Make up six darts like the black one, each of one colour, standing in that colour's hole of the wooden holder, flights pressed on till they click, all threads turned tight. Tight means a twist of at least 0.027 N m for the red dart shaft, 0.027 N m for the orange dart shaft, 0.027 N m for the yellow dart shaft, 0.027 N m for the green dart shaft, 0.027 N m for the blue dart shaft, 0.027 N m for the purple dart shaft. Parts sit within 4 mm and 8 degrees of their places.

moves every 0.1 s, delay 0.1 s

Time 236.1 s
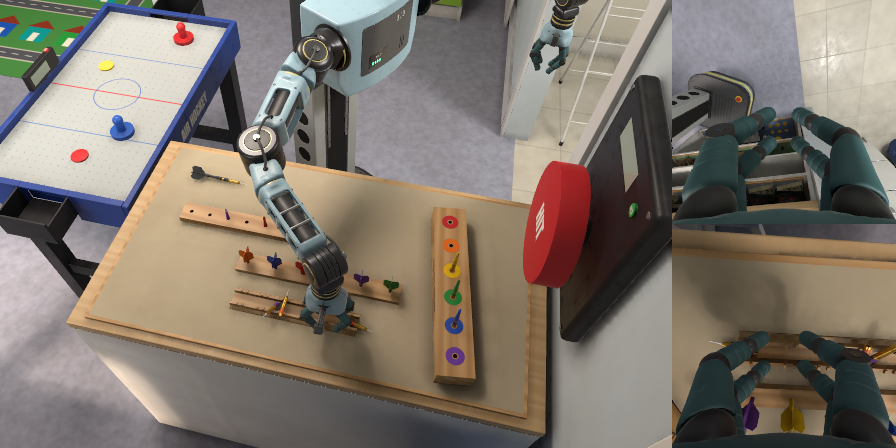C554 R498766386502600499401502514025t519480631i519521631m481521632r481479631e462708455 L657751582498600498591501459016t519516631i519484631m481484631r481516631e619699649

R529499500493450491500t500503500i500496500m500496500r500504500
R531498501491445490500t500505498i500492497m500491497r500508497
R532497503488442490500t500502501i500499501m500499501r500501501
R531497504487442491500t500504499i500493498m500493498r500507498
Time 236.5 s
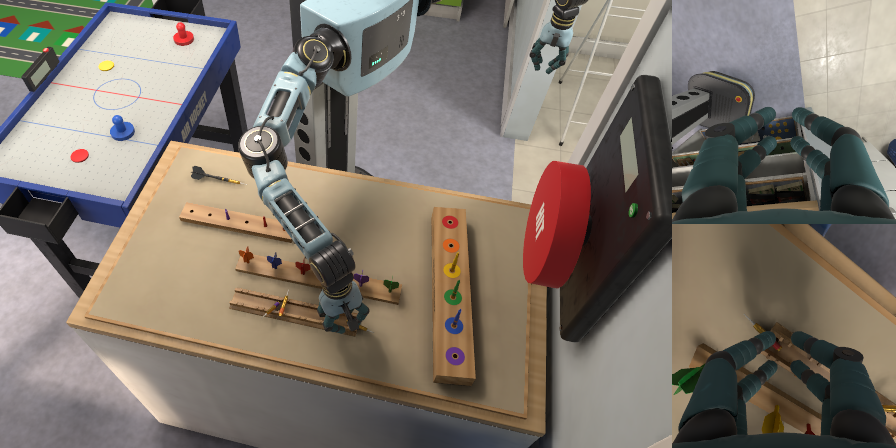C554 R508766385514599496411511457013t519485630i519514630m481514630r481486630e463708454 L657751582498600498591501458016t519516631i519484631m481484631r481516631e619699649

R529497505485444491500t500498501i500503501m500502501r500498501
R526497505485449492500t500499501i500502501m500502501
R520498505487459494500m500504501
R514498504490471495500r500498501
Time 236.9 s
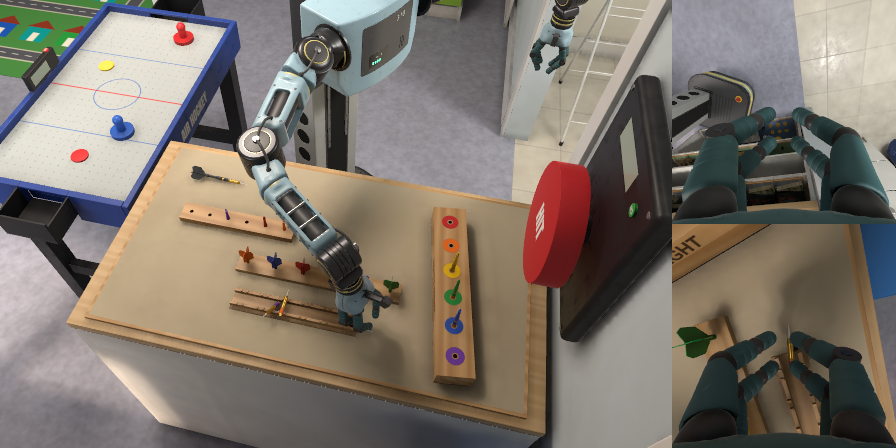C554 R518765386527596493456505410014t519484631i519514630m481514631r481486630e462709455 L657751582498600498591501459016t519516631i519484631m481484631r481516631e619699649

R508499502494484497500
hold
hold
R499499501500499500500
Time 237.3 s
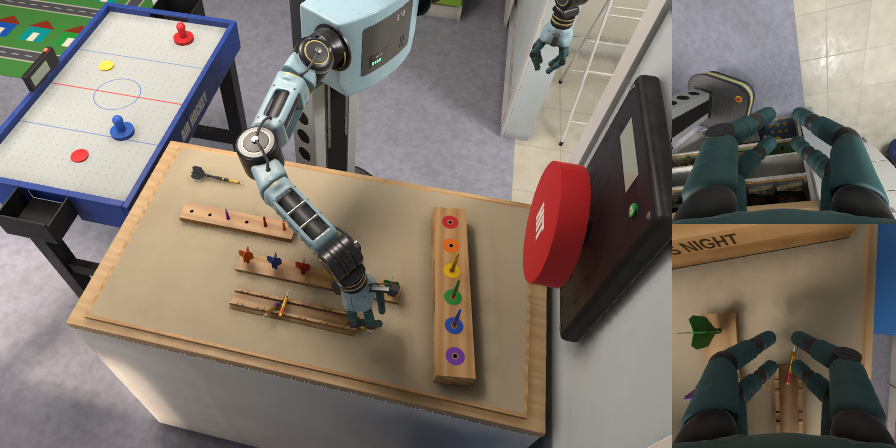C554 R521765387532594492475500403015t519484631i519515631m481516631r481484631e461709455 L657751582498600498591501458016t519516631i519484631m481484631r481516631e619699649

hold
R499499501500500500500
hold
hold
R499499498500499499500
